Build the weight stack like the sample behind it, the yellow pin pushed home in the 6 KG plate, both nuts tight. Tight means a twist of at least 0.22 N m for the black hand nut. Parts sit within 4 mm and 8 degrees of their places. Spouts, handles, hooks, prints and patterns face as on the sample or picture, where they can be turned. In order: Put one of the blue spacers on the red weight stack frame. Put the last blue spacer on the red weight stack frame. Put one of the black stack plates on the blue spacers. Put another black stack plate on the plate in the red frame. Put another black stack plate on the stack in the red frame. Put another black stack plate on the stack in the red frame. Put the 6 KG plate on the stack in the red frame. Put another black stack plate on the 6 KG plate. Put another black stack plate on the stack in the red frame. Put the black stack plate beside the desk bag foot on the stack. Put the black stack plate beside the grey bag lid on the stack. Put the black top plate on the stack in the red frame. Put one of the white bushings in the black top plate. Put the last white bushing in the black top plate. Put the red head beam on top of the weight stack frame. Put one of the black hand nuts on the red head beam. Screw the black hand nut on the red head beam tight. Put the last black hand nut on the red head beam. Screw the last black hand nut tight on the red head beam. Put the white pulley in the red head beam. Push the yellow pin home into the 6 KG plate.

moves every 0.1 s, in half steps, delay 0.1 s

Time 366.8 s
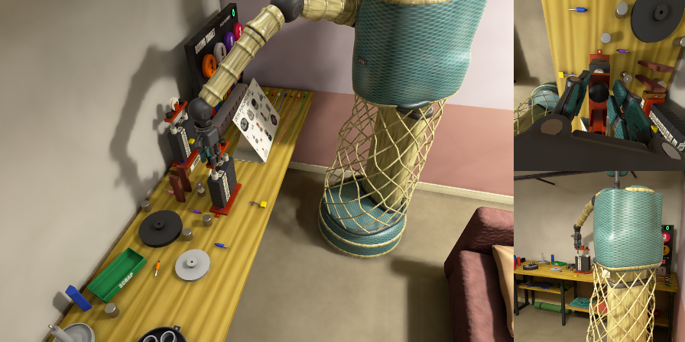C543 R441721505499600500416500554040e522602569

R502500500500472500500
R500500500500448500500
R500500500500418500500e473498529
R500500500500398500500
R500500500500392500500
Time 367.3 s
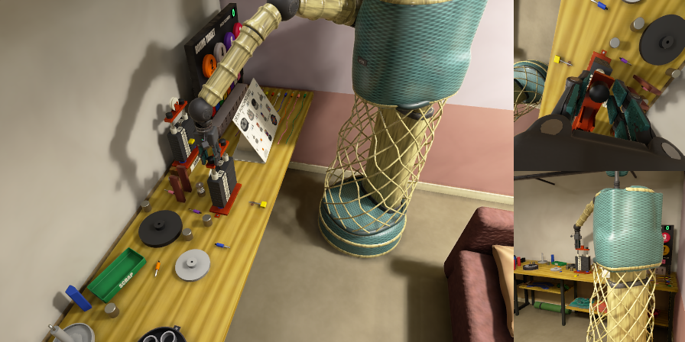C543 R442721505499600500400499508040e519601572

R500500500500390500500
R502498500500390500500
R500498500500390500500e466506536
R500498500500390500500
R500500500500390498500
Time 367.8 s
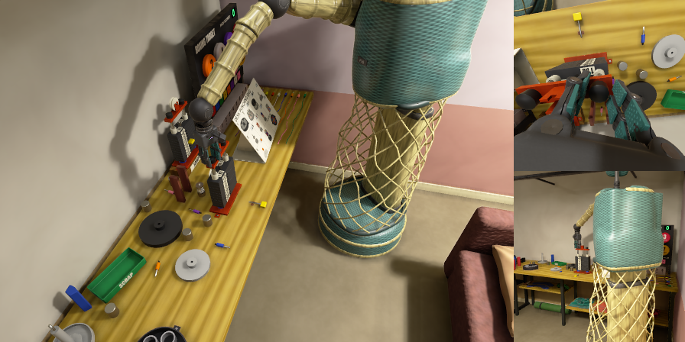C543 R442721504499600500441499419040e511602581

R502502500500390498500
R500500500500390500500
R500498500500390500500e475514531
R500498500500390500500
R500500500500390500500
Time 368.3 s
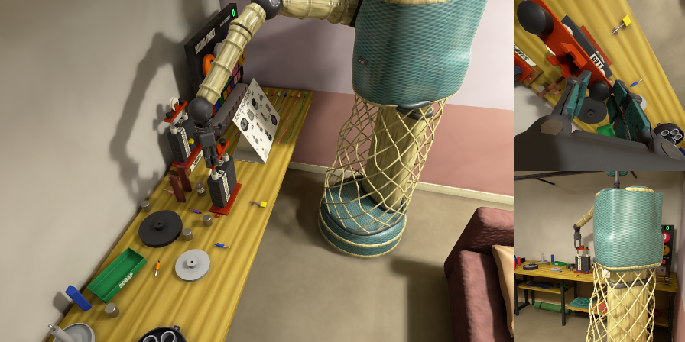C543 R442721504499600500539500408040e504605589

R502500500500388500500e475520531
R502500500500390500500
R500500502500390500500
R500500500500390498500
R500500498500390500500e479526525
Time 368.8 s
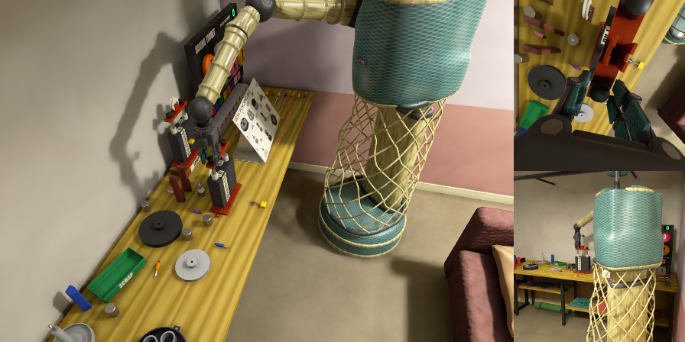C543 R442721505499600500599501487040e498610596

R500500498500390500500
R502502502500390500500
R502500500498390500500
R502500500500390500500
R500500500500392500500e485526517
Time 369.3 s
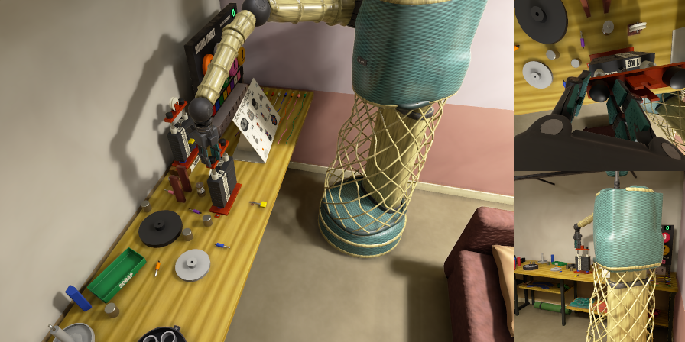C543 R442721504499600499562501579040e494616602

R500500498500394500500
R500500500500396500500
R502500500500396500500e489522514
R502498500500394500500
R500498500500398500500
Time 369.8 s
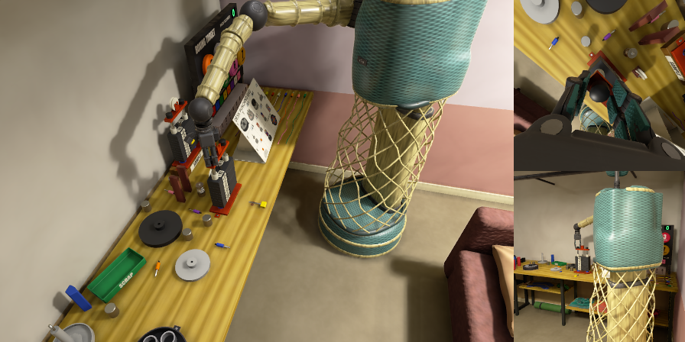C543 R442721504499600499468500595040e491622606

R500500500500414500500
R500500500500434500460e494516508
R500500500500464500500
R500500500500488500500
hold
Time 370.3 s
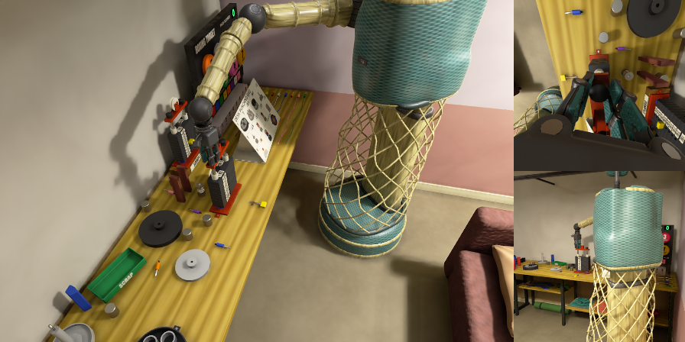C543 R442721504499600499420500560029e490625608

hold
hold
R500500500500524500500
R500502500500550500500
R502502500500576500500
R502502500500596500500e515466481
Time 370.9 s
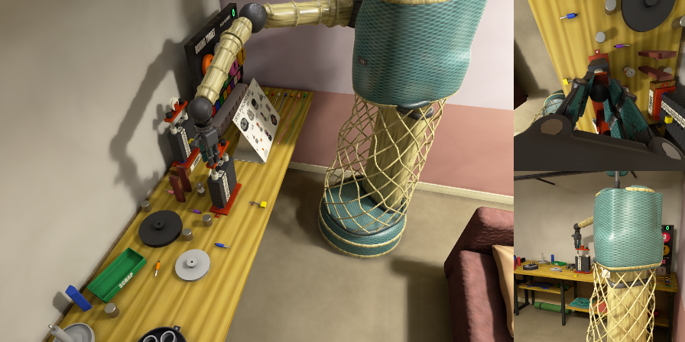C543 R442721504499600499432500574028e490624608

R502502500500604500500
R502502500500606500500
R502502500500608500500
R502502500500608500500
R502502498500606500500
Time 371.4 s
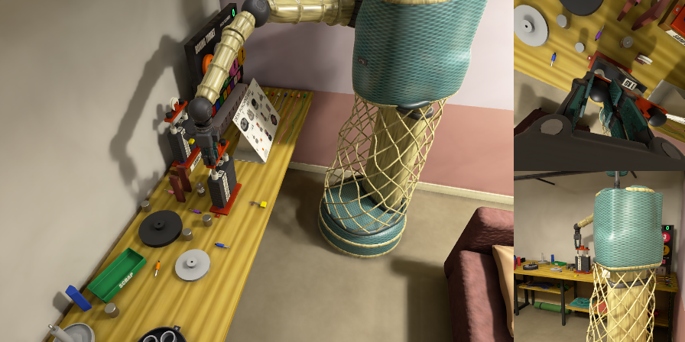C543 R442721505499600499520501598028e494616602

R502502498500606500500e513484485
R500502498500608500500
R500502498500610500500
R500502498500612500500
R500502498500612500500
